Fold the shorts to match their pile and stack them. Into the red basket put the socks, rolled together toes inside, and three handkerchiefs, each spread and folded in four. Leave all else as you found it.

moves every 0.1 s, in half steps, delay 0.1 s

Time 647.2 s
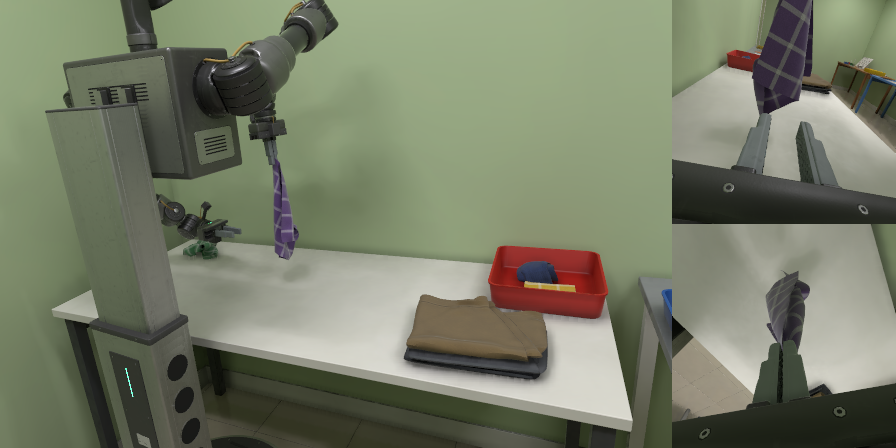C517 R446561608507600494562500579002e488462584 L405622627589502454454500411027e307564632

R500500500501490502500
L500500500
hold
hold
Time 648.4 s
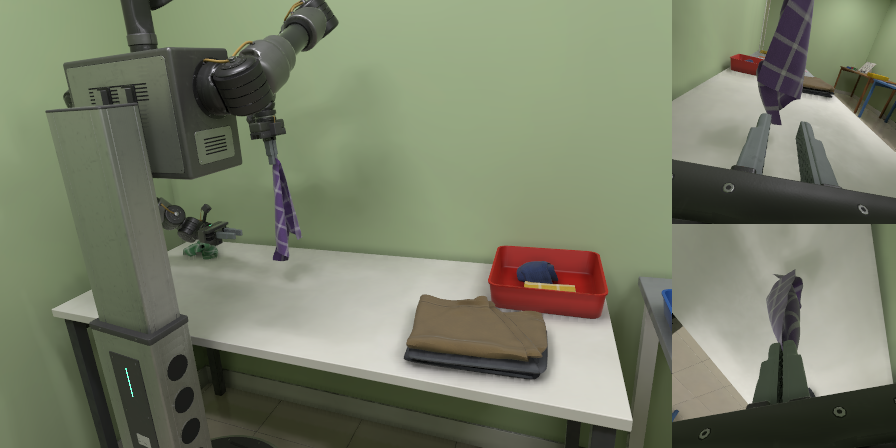C517 R446561608507600495556500583002e488462584 L405622627589500455455500411027e307565631

hold
hold
hold
hold
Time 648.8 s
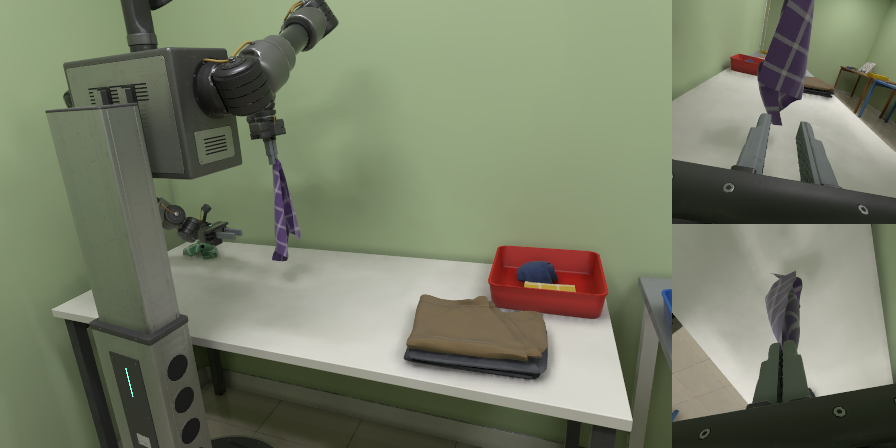C517 R446561608507600495556500583002e488462584 L405622627589500455455500411027e307565631

hold
hold
hold
hold
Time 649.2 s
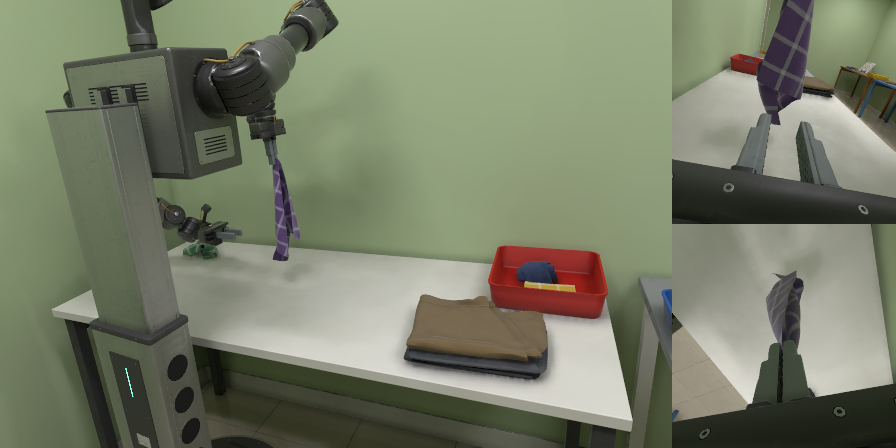C517 R446561608507600495556500583002e488462584 L405622627589500455455500411027e307565631

hold
hold
hold
hold
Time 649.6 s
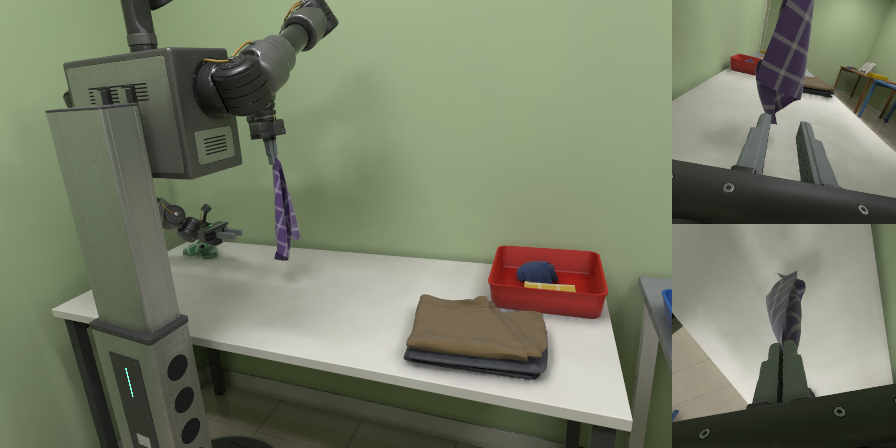C517 R446561608507600495556500583002e488462584 L405622627589500455455500411027e307565631

hold
hold
hold
hold
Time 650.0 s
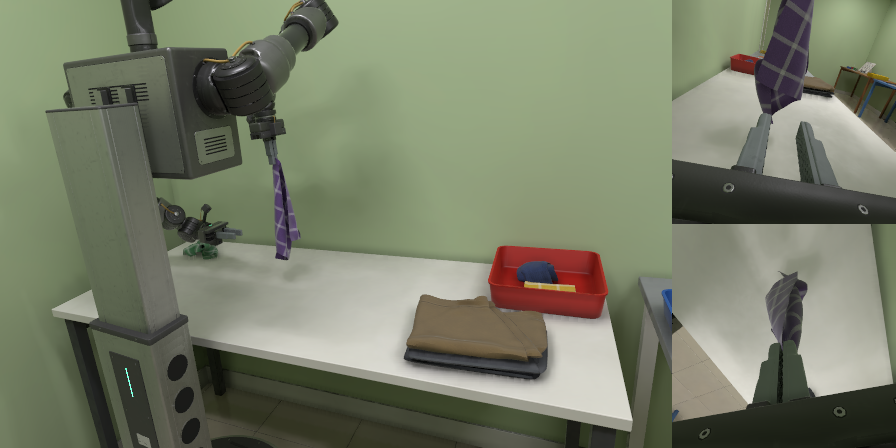C517 R446561608507600495556500583002e488462584 L405622627589500455455500411027e307565631

hold
hold
hold
hold
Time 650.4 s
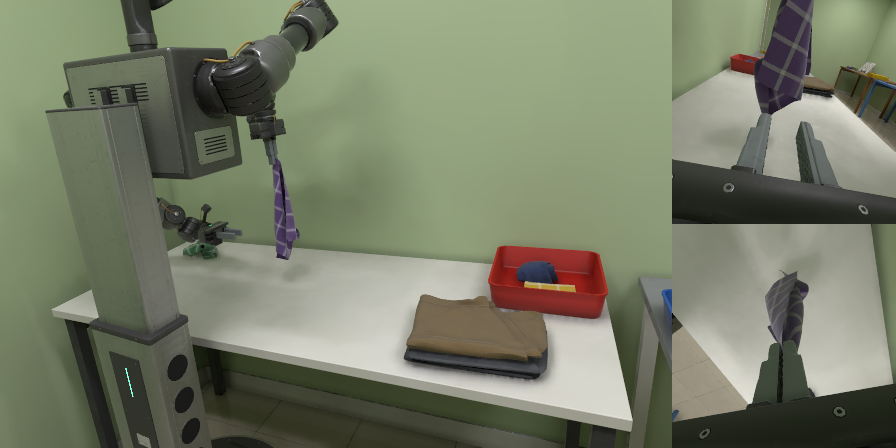C517 R446561608507600495556500583002e488462584 L405622627589500455455500411027e307565631

hold
hold
hold
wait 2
R500500500500488500500 L504500499
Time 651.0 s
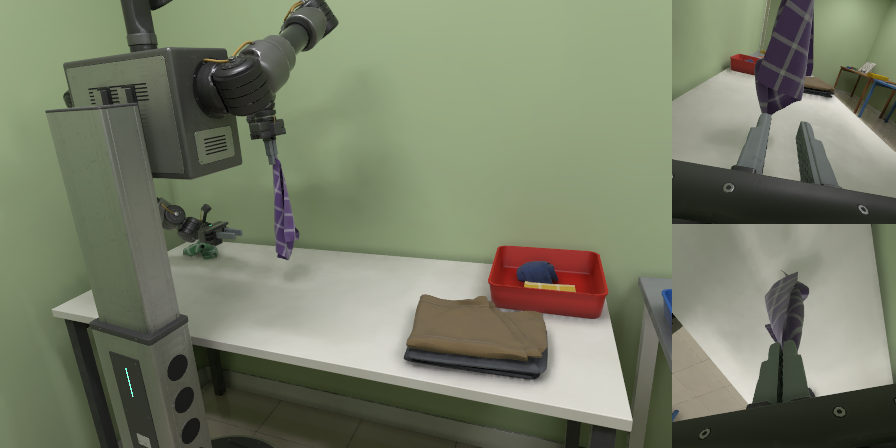C517 R446561608507600495556500583002e488462584 L405622627589500455455500411027e307565631

R498500501500476500500 L507500496
R497500503500468500500 L512500495499502498500
R498500504500468500500 L512500495
R498500504500468500500 L510500497
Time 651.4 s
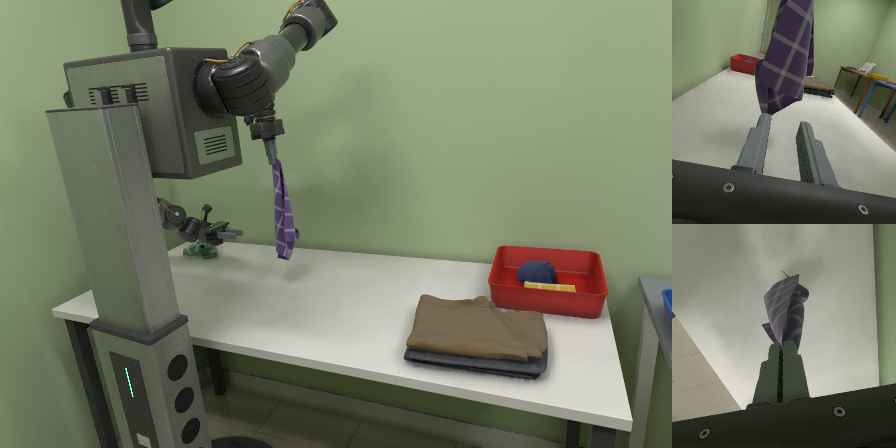C517 R446561608507600496545500589002e488462584 L406622626589500455455500411027e308565631

R500498503500468500500 L510498497500502500500
R497498503500468500500e489488499 L510498497
R497498503500468500500 L512500495
R498500504500468500500 L509500495500502500500
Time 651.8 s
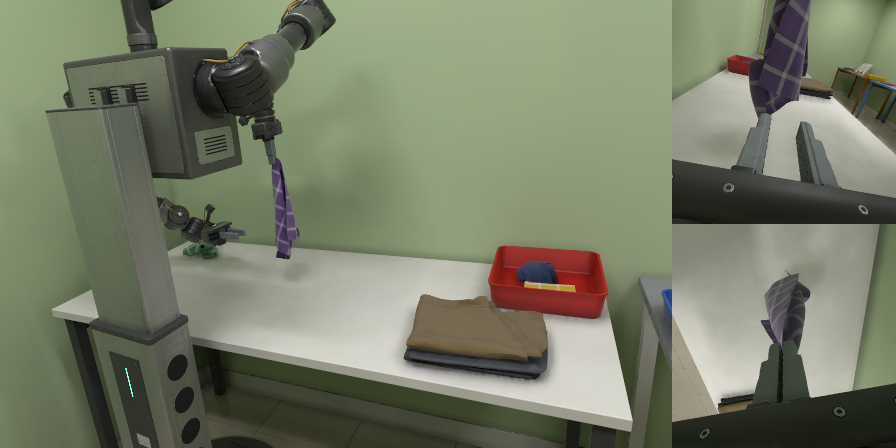C517 R446561609508600498522500598002e486460584 L409622626589499454454500411027e311566631

R500500503500468500500 L509500495499502498500
R500500503500468500500 L510500497
R497500503500468500500 L512500495499502498500
R497500503500468500500 L512500495
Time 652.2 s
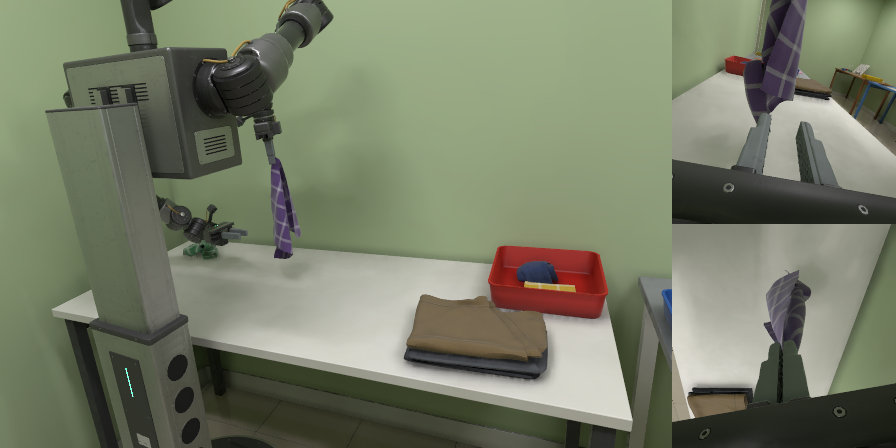C517 R445561610509600499500501600002e485459584 L411622625588498453453500412027e313567631

R497500503500468500500 L510500494500504500500
R500500503500468500500 L509500492
R500500503500466500500 L510498494499504498500
R500498503501468502500 L512498493
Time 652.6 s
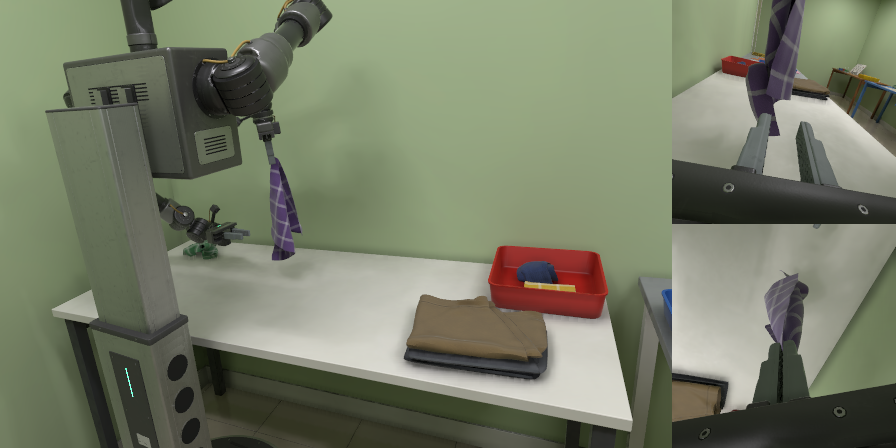C517 R445561610509600501478501598002e485459584 L413622624587498451451500413027e315567632

R498498504501468502500 L512498493499504498500
R498500504500468500500 L510500494
R498500501500468500500 L510500494500504497500
R497500503500468500500 L510500494
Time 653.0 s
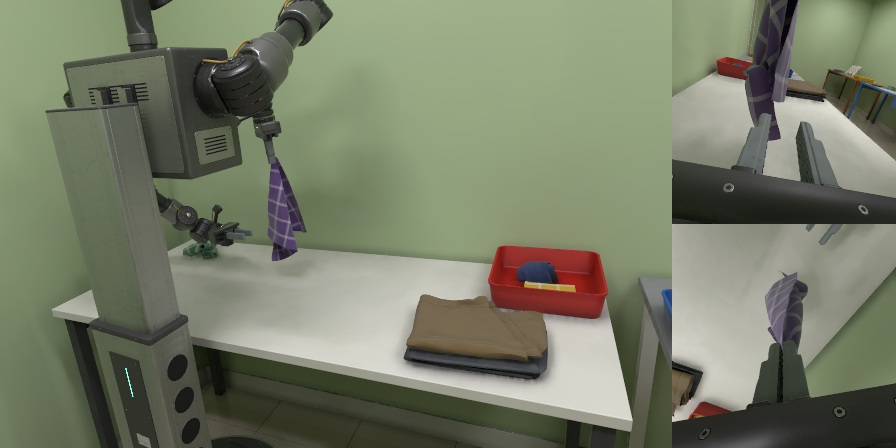C517 R445561611508600503457500590002e485458583 L415622622586497449449500414027e318568632

R497500503500468500500 L510498494499504498500
R500500503500468500500 L510500494499504498500
R500500503500470500500e496490495 L510500494
R500500500500480500500
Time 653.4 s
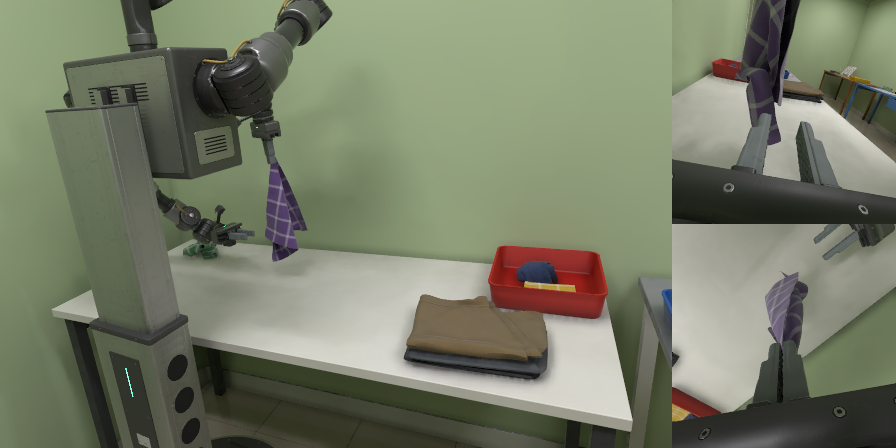C517 R444561612507600505438500579002e485457583 L417622621585495447447500415027e321568632

L503498497
hold
hold
hold
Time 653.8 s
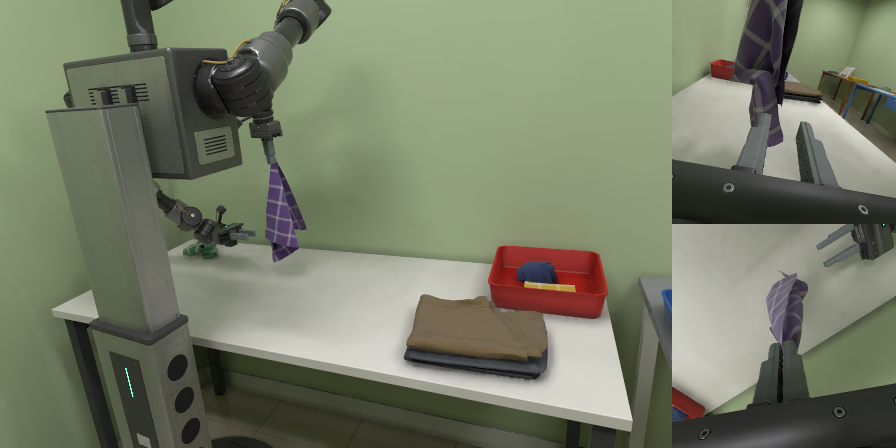C517 R444561611507600505434500575002e484457582 L418622621585495447447500415027e321568632

hold
hold
hold
hold
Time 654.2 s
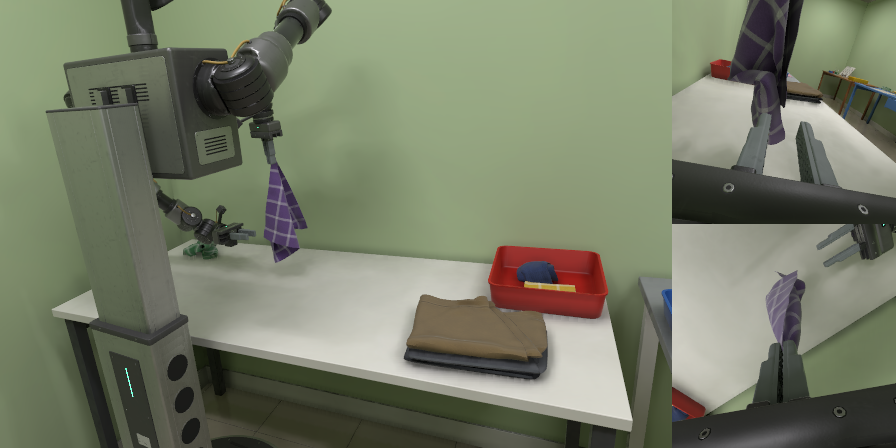C517 R444561611506600505434500575002e484457582 L418622621585495447447500415027e321568632

hold
hold
hold
hold
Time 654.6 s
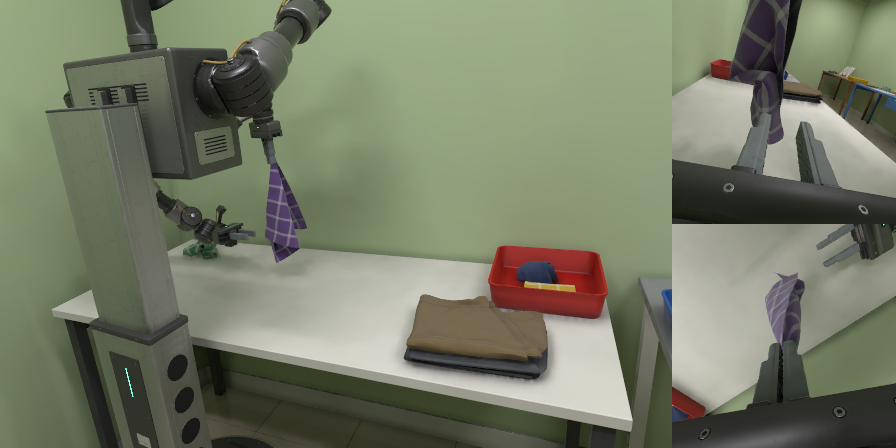C517 R444561611507600505434500575002e484457582 L418622621585495447447500415027e321568632

hold
hold
hold
hold
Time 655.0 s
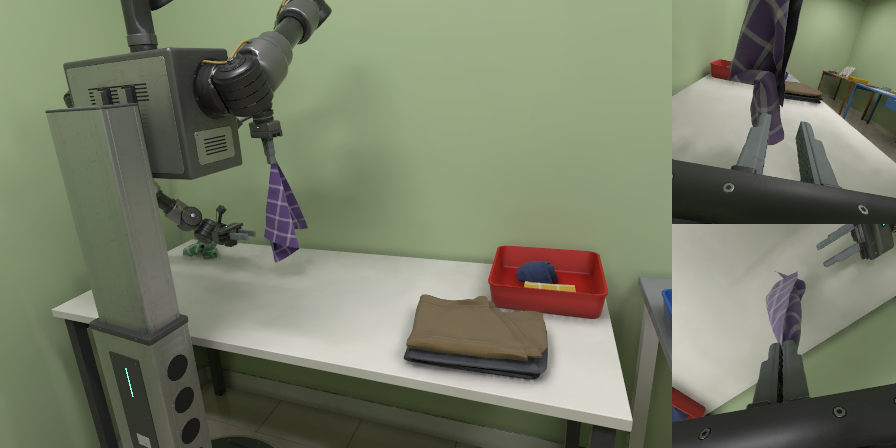C517 R444561611507600505434500575002e484457582 L418622621585495447447500415027e321568632

hold
hold
hold
hold
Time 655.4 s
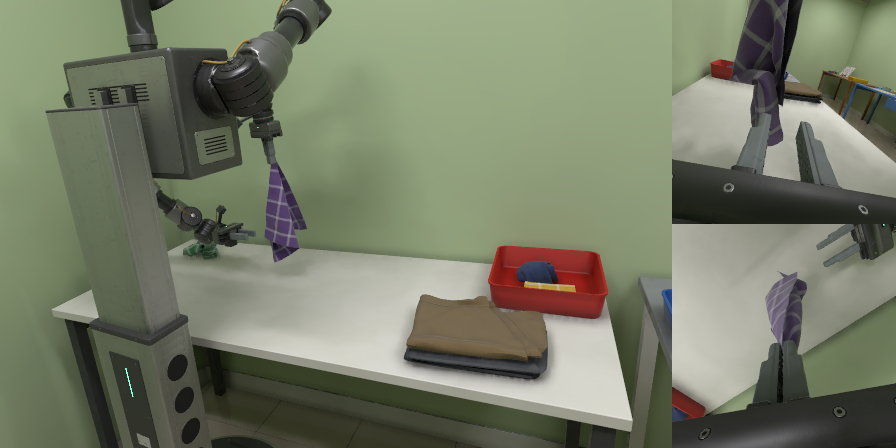C517 R444561611506600505434500575002e484457582 L418622621585495447447500415027e321568632

hold
hold
hold
hold
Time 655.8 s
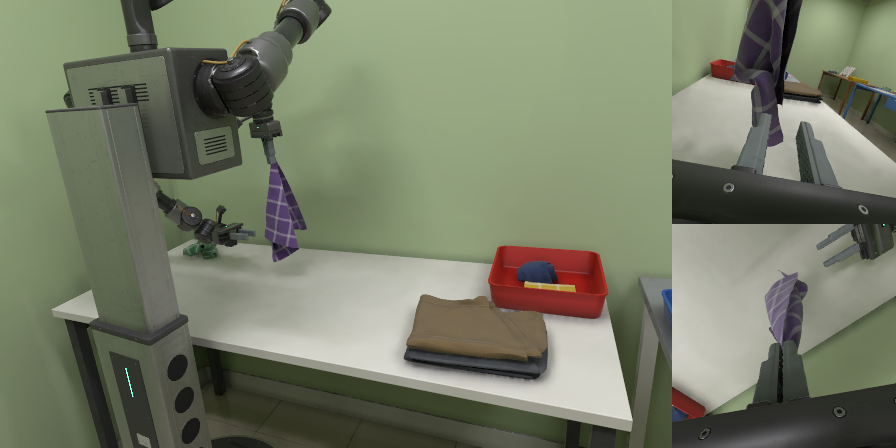C517 R444561611507600505434500575002e484457582 L418622621585495447447500415027e321568632

hold
hold
hold
hold
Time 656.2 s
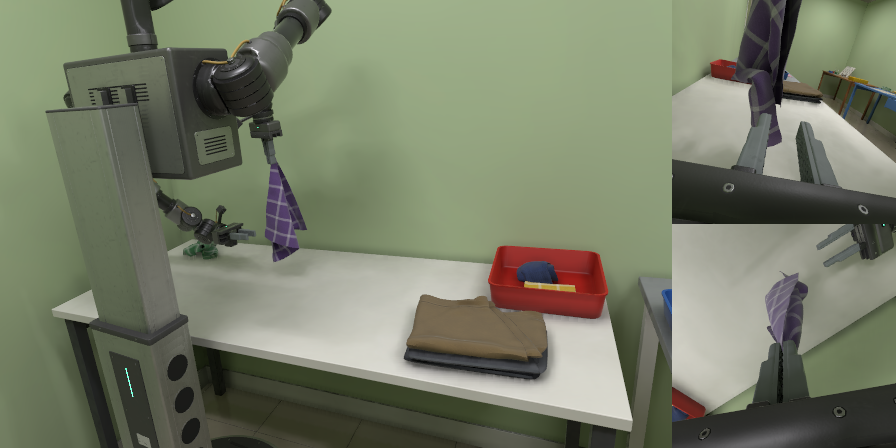C517 R444561611507600505434500575002e484457582 L418622621585495447447500415027e321568632

hold
hold
L518500490500502500495
L534498482
L548496476500504500500
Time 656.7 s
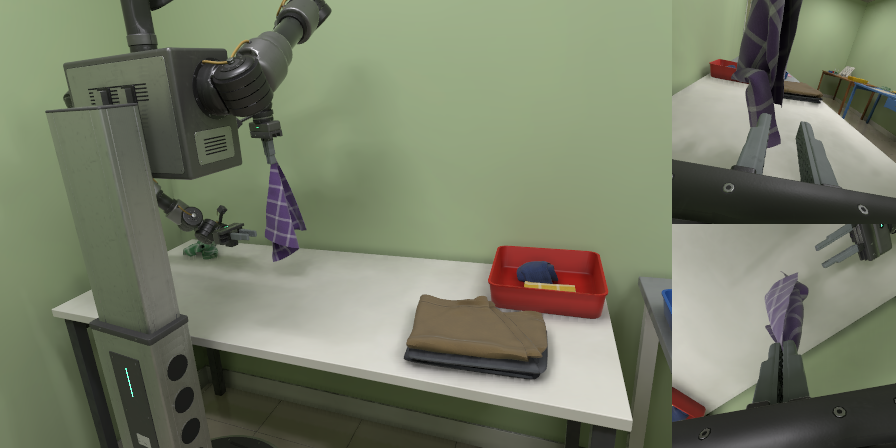C517 R444561611507600505434500575002e484457582 L421622619584495446446500416023e323569632

L546498477
L546498474
L541498474
L539498472
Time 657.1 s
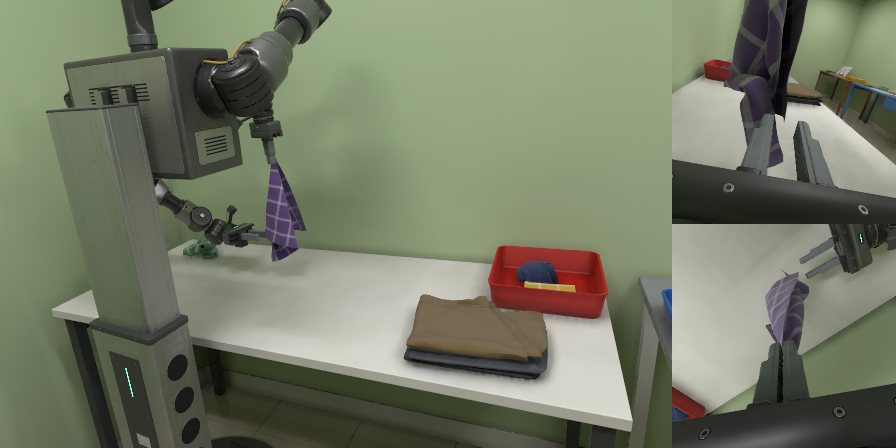C517 R444561611506600505434500575002e484457582 L429621615583495445445500416022e328570631

L538498473
L526498481
L510500494
hold
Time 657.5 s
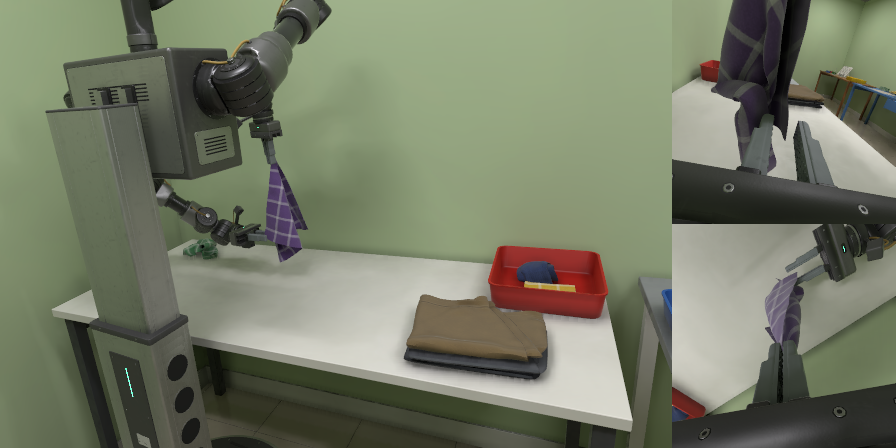C517 R444561611506600505434500575002e484457582 L435621611583495445445500416022e332572630

R498500501
hold
hold
hold
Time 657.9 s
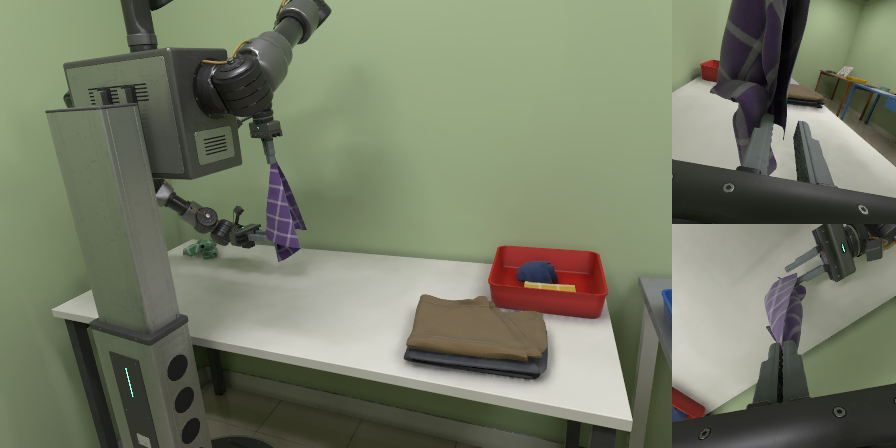C517 R444561612507600505434500575002e484457582 L435621611583495445445500416022e332572630

hold
hold
hold
hold
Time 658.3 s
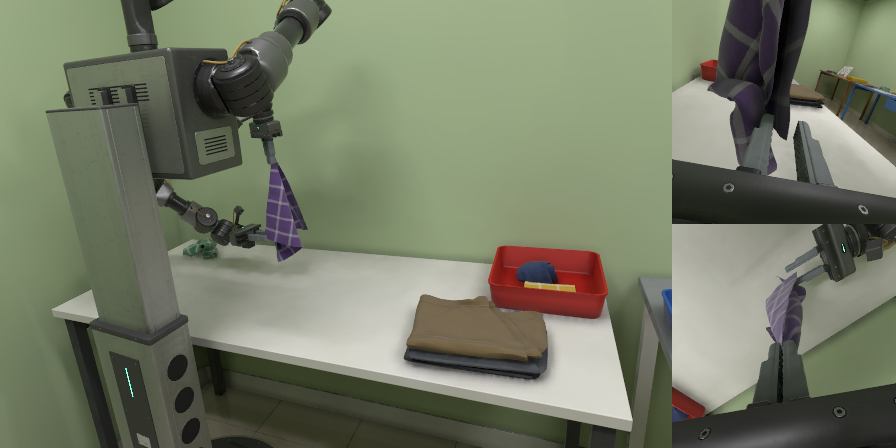C517 R444561612506600505434500575002e484457582 L435621611583495445445500416022e332572630

hold
hold
hold
hold
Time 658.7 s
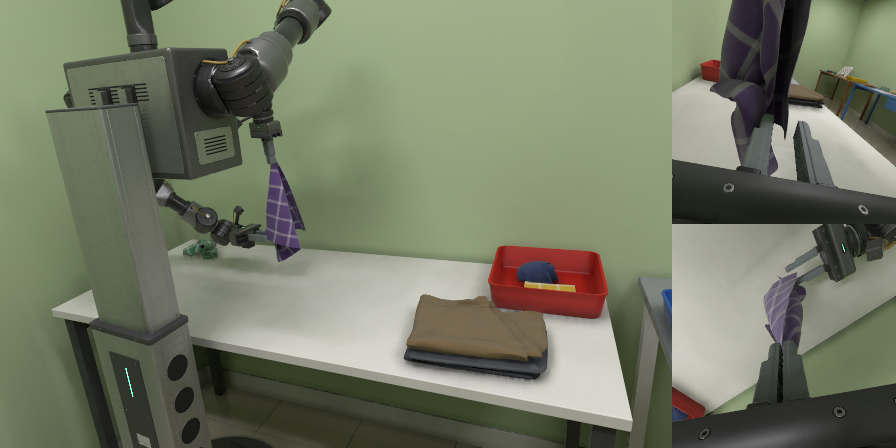C517 R444561612506600505434500575002e484457582 L435621611583495445445500416022e332572630

hold
hold
hold
L502500499500500500478
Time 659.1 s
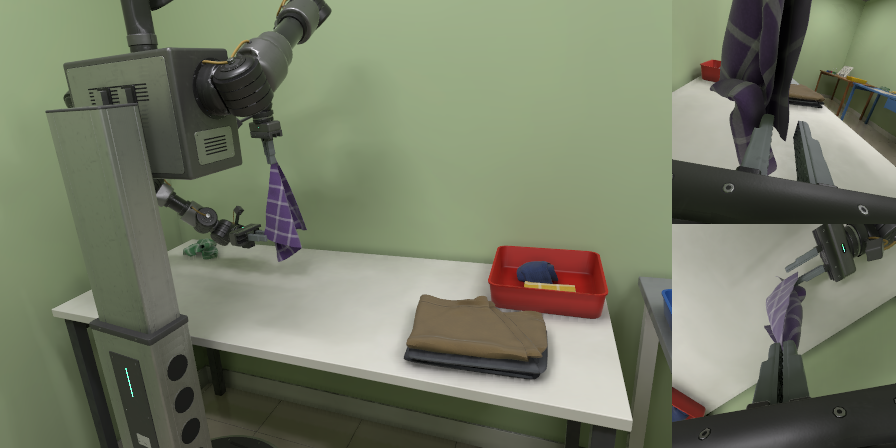C517 R444561612507600505434500575002e484457582 L435621611583495445445500416022e332572630

hold
L502502499
hold
hold
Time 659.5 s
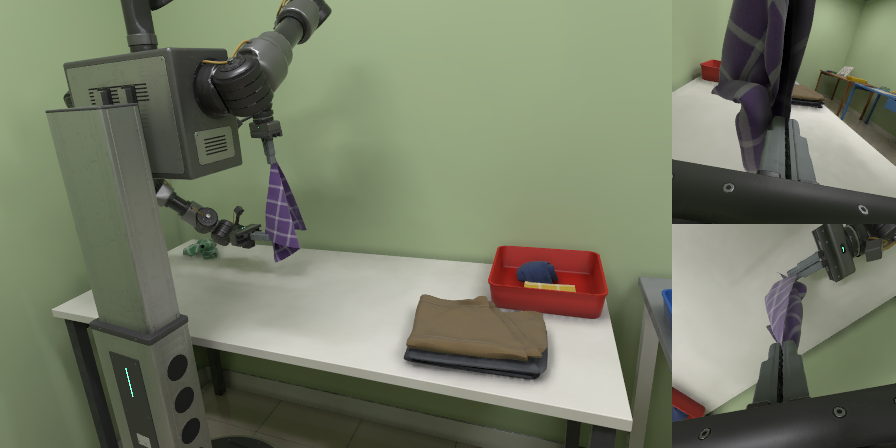C517 R444561612506600505434500575002e484457582 L435621611583495445445500416002e332572629

hold
hold
hold
hold
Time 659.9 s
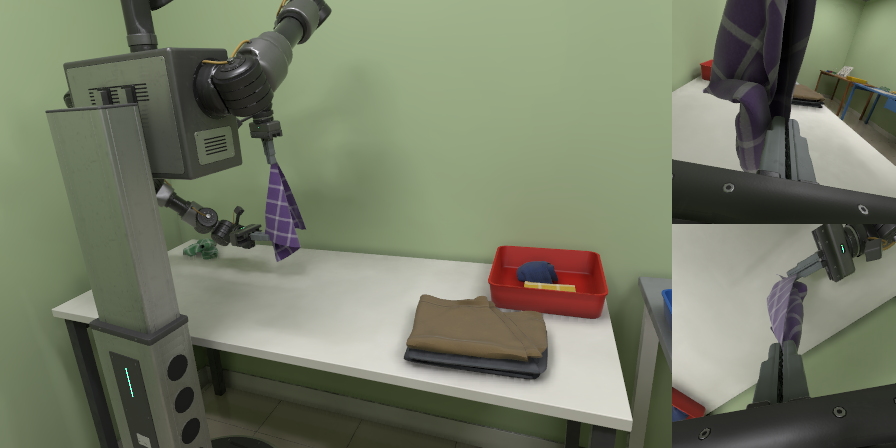C517 R444561612507600505434500575002e484457582 L435621611583495445445500416002e332572629

hold
hold
hold
hold
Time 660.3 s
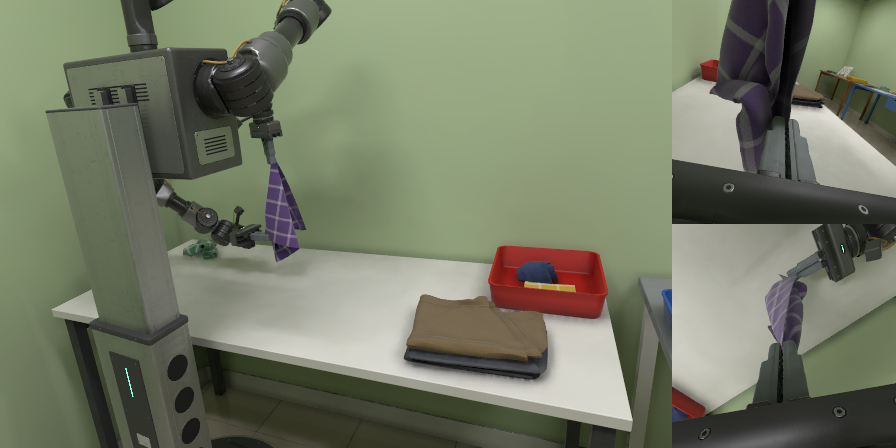C517 R444561612506600505434500575002e484457582 L435621611583495445445500416002e332572629

hold
hold
hold
hold
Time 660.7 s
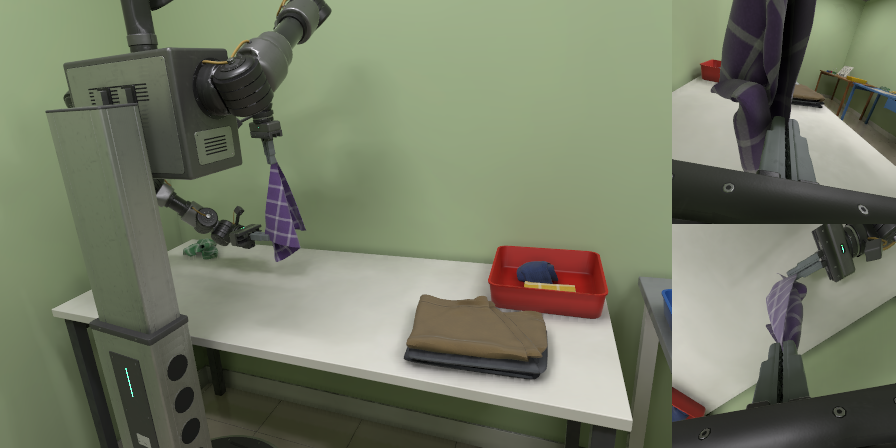C517 R444561612506600505434500575002e484457582 L435621611583495445445500416002e332572629

hold
hold
R504502492498512507500 L488492505504498507500e481480518
R506506485493524514500 L475486511509498514500e457464533
R507510481490530519500 L463482515513496518500e443454540
